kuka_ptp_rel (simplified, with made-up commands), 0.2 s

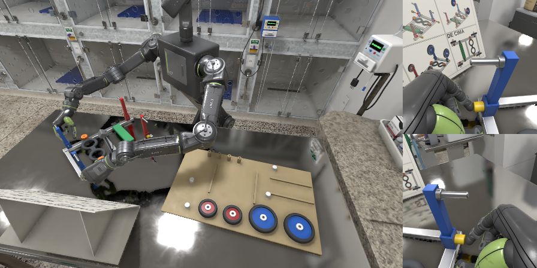R joints 50 34 -44 76 64 -46 43, 654 -145 38, 9 67 -73, 99 -12 1, 13, tips 15 27 124, 15 66 126, 6 44 74, -10 40 66, -21 39 60. L joints 63 35 -67 72 72 -36 52, 662 113 35, 7 -68 -73, -99 -11 1, 13, tips 15 -27 124, 15 -66 125, 7 -43 74, -10 -40 66, -21 -39 59. Torso joints 436. Base. Camera 698 782 725, -51 -51 -69, -71 70 1

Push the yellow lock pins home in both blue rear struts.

R: PTP_REL {A1 -0.13, A2 0.04, A3 0.08, A4 0.21, A5 -1.04, A6 0.23, A7 1.14}
R: GRIP(12.7)
L: PTP_REL {A1 0.22, A2 0.37, A3 -0.17, A4 0.58, A5 -1.64, A6 -0.44, A7 2.00}
L: GRIP(12.3)
